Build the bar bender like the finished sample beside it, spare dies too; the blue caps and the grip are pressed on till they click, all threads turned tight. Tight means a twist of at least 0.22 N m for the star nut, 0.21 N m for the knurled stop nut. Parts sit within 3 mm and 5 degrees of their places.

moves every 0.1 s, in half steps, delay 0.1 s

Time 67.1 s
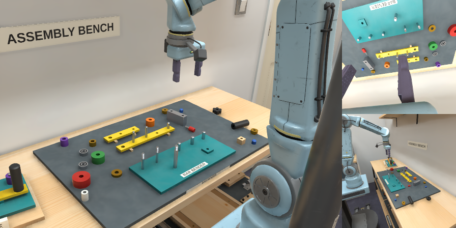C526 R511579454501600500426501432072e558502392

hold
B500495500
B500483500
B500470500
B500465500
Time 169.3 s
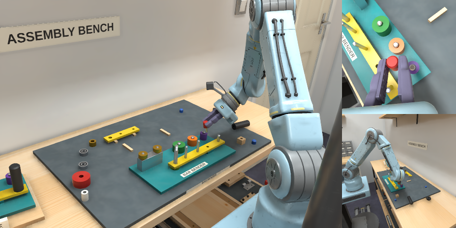C526 R538632494425564483478500597016e567530460

R498494485498538524500
R496496474499532520500
R499508471501518513500
R499518473501506504500
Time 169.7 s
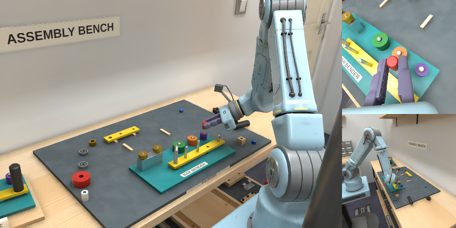C526 R537631490414551504504500600016e572529460

R500518485
R500512494
hold
R500502500
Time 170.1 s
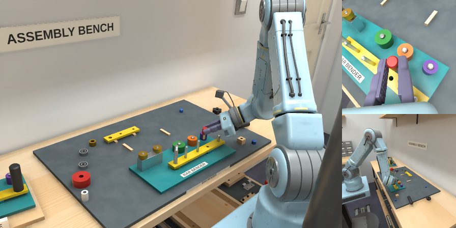C526 R537634487413550505505500600016e573530462

hold
hold
R510502486
R517504475498500500500
R516510477
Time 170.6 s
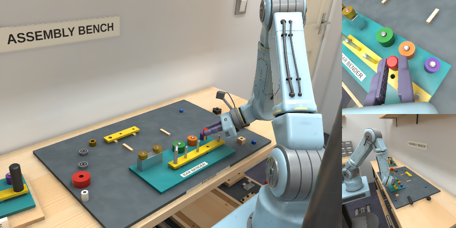C526 R538635485414550504505500600016e574530462

R510516486
R506520493
R502520499
R500524502
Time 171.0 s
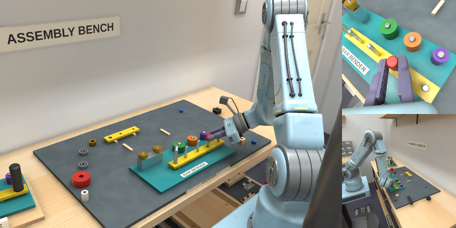C526 R540638482414550504505501600016e576532463

R500528502
R500526502
R501522504
R499510504
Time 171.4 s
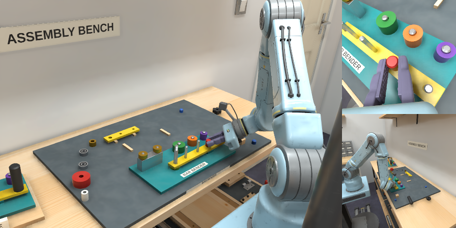C526 R540643482413550503504501600016e576537468

hold
R501502504500502498500
hold
hold
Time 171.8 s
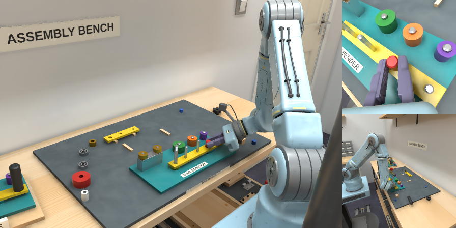C526 R540644482414550503505501600016e576537468

R501502504502500499510
R501502504502500499508
hold
hold
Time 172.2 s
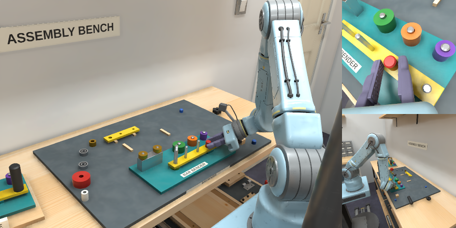C526 R540644483414550504505501600024e576537468

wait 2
R500496502
R500478502
R496456499
R480436489
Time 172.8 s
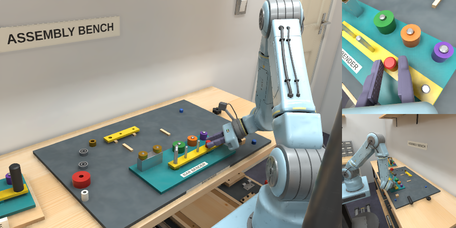C526 R540642483414551504505500600024e576536467

R462432480500498500536
R459452475499482496500
R465478475500464492500
R474494479501452490500
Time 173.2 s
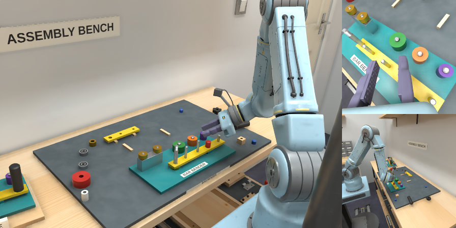C526 R534630479415552499499500600038e571525455

R482498481503446488500
R486500482503442488500
R486502482505442489500
R482502481507442489500
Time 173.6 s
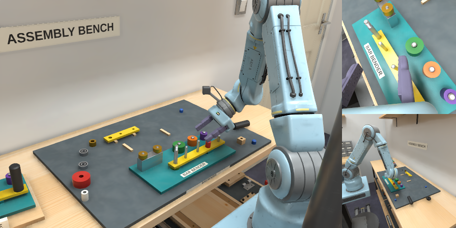C526 R530629475426559468461500592060e566525455

R477502478507442489500
R471504476509442490500
R471504476511444490500
R469502476510442492500
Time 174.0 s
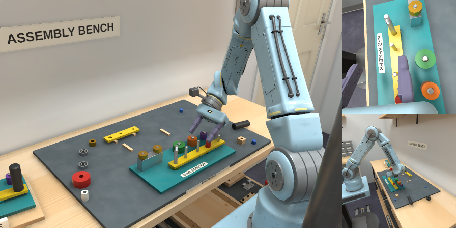C526 R525629471450566444426500567060e559526455

R469504478510444494500
R469504478512444495500
R469504478514444495500
R468502479513442497500
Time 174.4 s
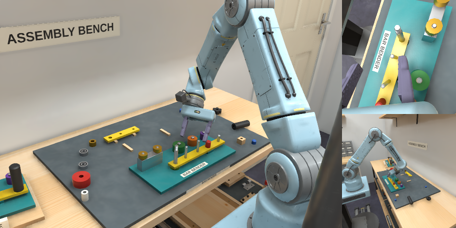C526 R519630466480573435405501530060e549528453

R468504481513442499500
R468504481512444501500
R470502482512444501500
R470502482514444503500
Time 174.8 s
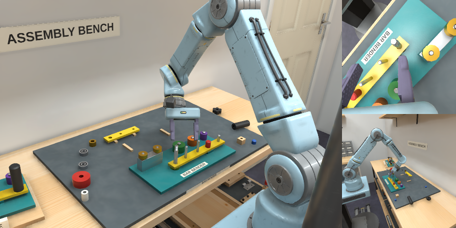C526 R511631462508579440401500487060e540528449

R467504483513444505500
R465504483511444505500
R465502485511444507500
R465502485510444509500
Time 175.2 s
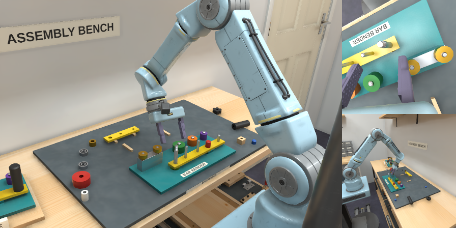C526 R504631458529585455415500447060e532528444

R465502485510442509500
R464504487508442510500
R462502486507442512500
R462502486507446512500
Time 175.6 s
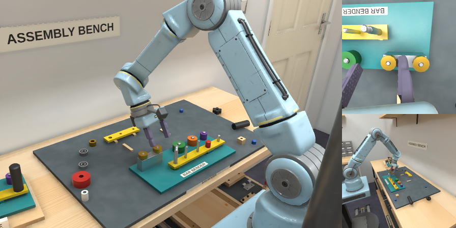C526 R496632455538589476446500416060e527528438

R461502484505444512500
R461502484503442511500
R461502484503444513500
R460502486501444513500
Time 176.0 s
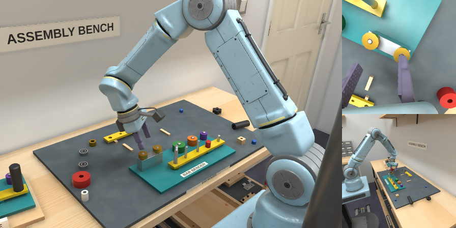C526 R488632452536593495487500401060e524527433

R459502483499444512500
R459502483497444512500
R459502483497444514500
R459502483495442513500
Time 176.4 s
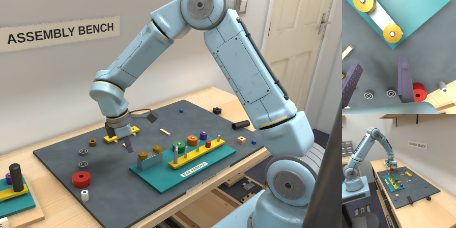C526 R479633448526596508529500404060e522526430

R459502481495442511500
R461502482493444511500
R463502482491444510500e505506520
R470502488489444510500
